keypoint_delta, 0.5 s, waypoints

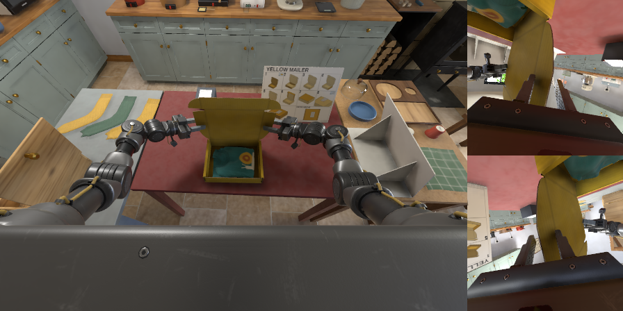R 164 640 536, -80 34 50, -53 -1 -85, 40. L -157 641 543, 82 34 47, -50 0 87, 40. Base. Head 0 60. Camera 824, 0 87 50, 100 0 0

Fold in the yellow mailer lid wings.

R488499478510501506509501521 L511498477490501508491501523 B500500500 E500500
